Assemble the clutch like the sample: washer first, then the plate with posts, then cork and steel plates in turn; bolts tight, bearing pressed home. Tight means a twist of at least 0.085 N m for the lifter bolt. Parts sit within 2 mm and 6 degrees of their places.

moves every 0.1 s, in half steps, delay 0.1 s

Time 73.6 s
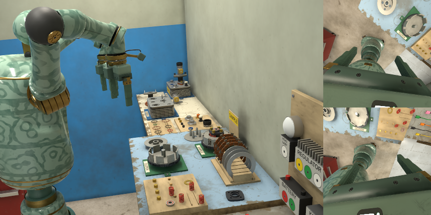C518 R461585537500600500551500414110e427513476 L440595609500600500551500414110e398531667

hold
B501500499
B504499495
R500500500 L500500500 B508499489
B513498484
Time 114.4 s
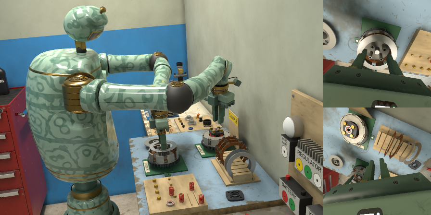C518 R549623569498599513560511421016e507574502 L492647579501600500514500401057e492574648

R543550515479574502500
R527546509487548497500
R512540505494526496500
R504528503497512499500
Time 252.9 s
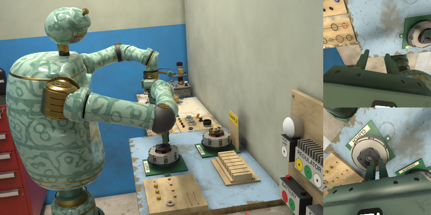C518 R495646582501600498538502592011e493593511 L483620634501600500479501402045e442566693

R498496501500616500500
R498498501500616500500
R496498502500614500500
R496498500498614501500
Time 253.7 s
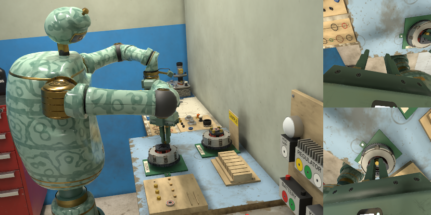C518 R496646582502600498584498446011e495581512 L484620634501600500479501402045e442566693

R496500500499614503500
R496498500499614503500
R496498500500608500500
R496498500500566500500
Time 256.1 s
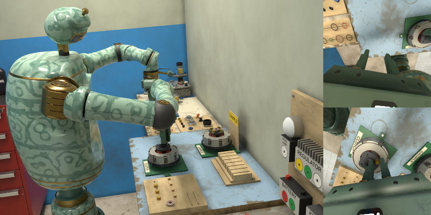C518 R495646582501600498550502586019e494590511 L483620634501600500479501402045e442566693

R501500497500384500500
R500500500502384499500
R500500500502386499500e487532502
R500500500500386500500
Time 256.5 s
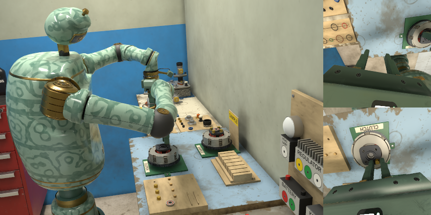C518 R495646582500600498466502594019e492597511 L483620634501600500479501402045e442566693

R499500498500386500500
R500500500500386500500e487532504
R500500500500384500500
R498502501500386500500
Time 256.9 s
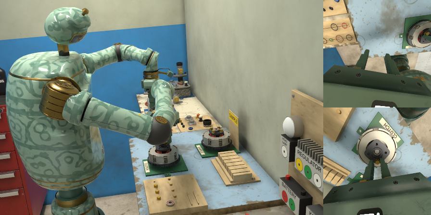C518 R496646582500600498410501544019e489603512 L483620634501600500479501402045e442566693

R498502501502386499500
R498502501502394499500e481532507
R500500500500434500500
R500500500500476500481
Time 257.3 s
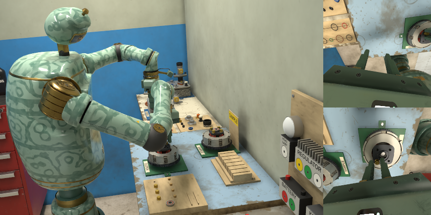C518 R495646583500600499410500457019e486610514 L483620634501600500479501402045e442566693

R499500498500500500500
R499500498500514500500
R499498498500552500500
R499498498499590498500e513476494
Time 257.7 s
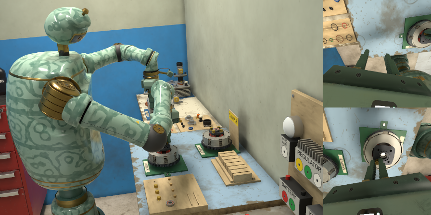C518 R495646582500600499408500461011e485610514 L483620634501600500479501402045e442566693

R499496498498608501500
R499496498500612500500
R500496500500612500500e515472495
R498494501500612500500
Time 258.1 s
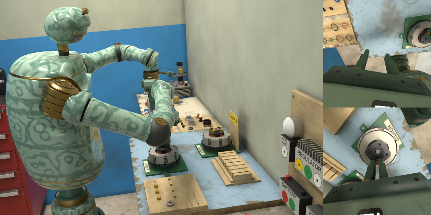C518 R495646582500600498405501530011e488604512 L483620634501600500479501402045e442566693

R497494499500612500500
R497494499500612500500
R498496501498612501500e511472499
R498496501498612501500
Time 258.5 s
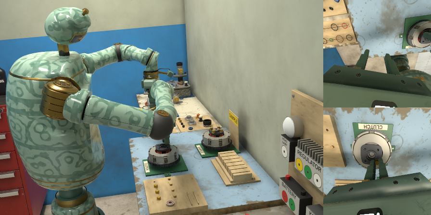C518 R495646582501600499470501595011e491598511 L483620634501600500479501402045e442566693

R498496501498612501500
R497496499500612500500
R497496499500610500500e507474501
R496498500498612501500
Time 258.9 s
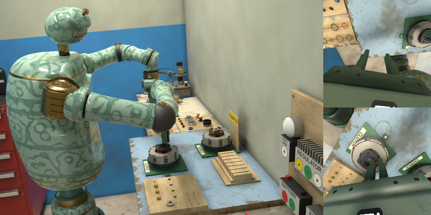C518 R495646582501600499552501586011e493592511 L483620634501600500479501402045e442566693

R496498502498612501500
R496498502498612501500
R496498500498612501500
R496500500500610500500e504478503
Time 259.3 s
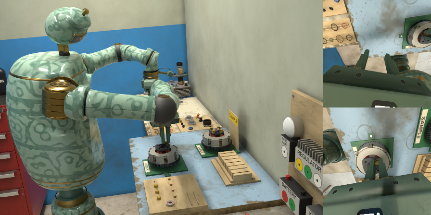C518 R495646583501600498598499518011e495585511 L484620634501600500479501402045e442566693

R496500500501612502500
R496500500501608502500
R496500500499586503500
R494500501499558503500
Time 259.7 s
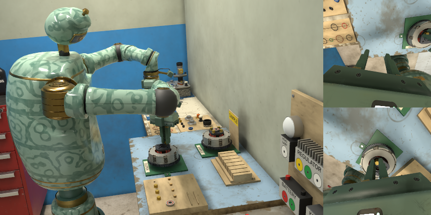C518 R496646582502600498581498441011e496580512 L484620634501600500479501402045e442566693

R494500501501532502500
hold
hold
R498498501500500500500
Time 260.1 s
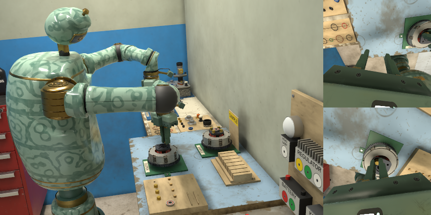C518 R496646582501600498567498426011e496577513 L483620634501600500479501402045e442566693

hold
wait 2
R498498501500500500510
R498498501500500500508
hold
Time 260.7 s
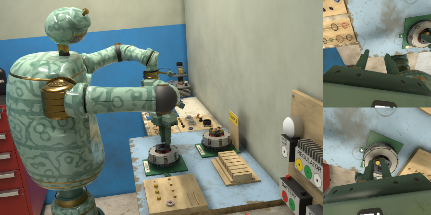C518 R496646583501600498567498426021e496577513 L483620634501600500479501402045e442566693

R497488499
R496474497501498502500
R494468487501490502500
R493470472498478501500
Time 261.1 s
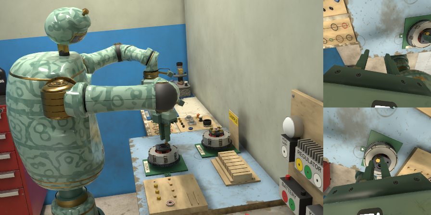C518 R495642582501600499568499427019e496575512 L483620634501600500479501402045e442566693

R490486443499456498500
R485506414500432500505
R480520396500420500500
R480528392498416501500
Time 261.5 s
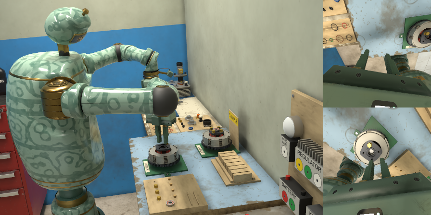C518 R492641568501600499591499459024e496575500 L483620634501600500479500402045e442566693

R479534390498414501500
R480536392497414499500
R480536396499418498500e449542396
R481536402498424501500
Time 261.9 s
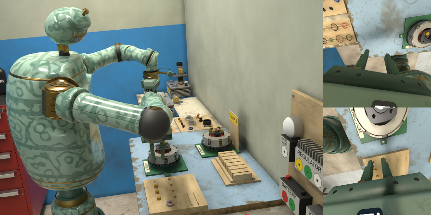C518 R487647547501600499599499515024e489583476 L483620634501600500479500402045e442566693

R486532422498440501500
R491524449497458499500
R494516470497474499500
R497512484500486500500
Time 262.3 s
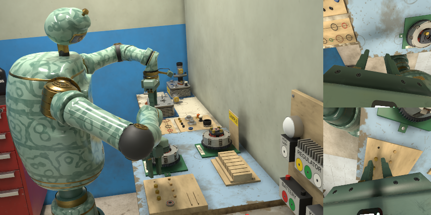C518 R484654530501600498582500557024e478589460 L483620634501600500479501402045e442566693

R498508492
hold
hold
hold
hold
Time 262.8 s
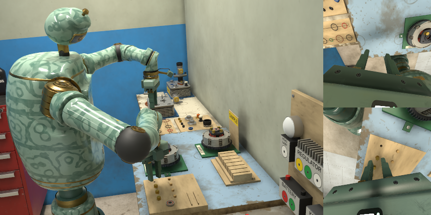C518 R483656528501600499578500562024e476590458 L483620634501600500479501402045e442566693

R500510500
R500522500
R500528500
R502526499
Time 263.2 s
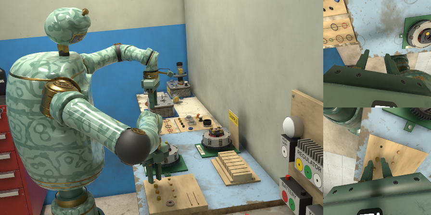C518 R483658528500600498578501562024e475591458 L483620634501600500479501402045e442566693

R500520500
R500512500
R500506500
hold
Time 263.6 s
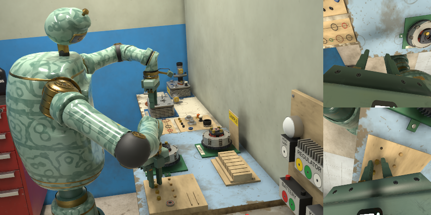C518 R484663528500600498578501562024e475594459 L483620634501600500479501402045e442566693

hold
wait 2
R497498499500500500476
hold
R500500500
